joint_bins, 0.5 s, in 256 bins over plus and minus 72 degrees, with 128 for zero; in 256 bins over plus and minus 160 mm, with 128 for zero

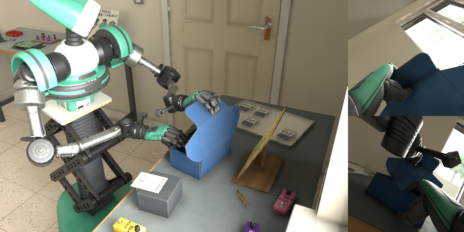R joints 45 28 -72 108 -38 -52 90, 541 65 852, 66 33 -67, 68 12 73, 52, tips 15 14 124, 21 81 125, 4 80 125, -12 81 122, -27 83 110. L joints 50 37 -55 104 -55 -48 96, 667 102 1018, 95 -6 -31, -31 3 -95, 2, tips 15 -34 124, 21 -52 125, 4 -51 125, -13 -51 123, -28 -75 109. Torso joints 212. Base. Camera 1228 -772 1598, -56 66 -49, 78 63 -4

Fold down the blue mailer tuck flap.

128 128 128 128 128 128 128 132 128 128 128 129 128 128 128 128 128 128 128 128 128 128 128 129 127 128 126 127 128 129 0 128 128 128 128 127 129 128 127 128 127 126 129 128 130 128 128 128 128 128
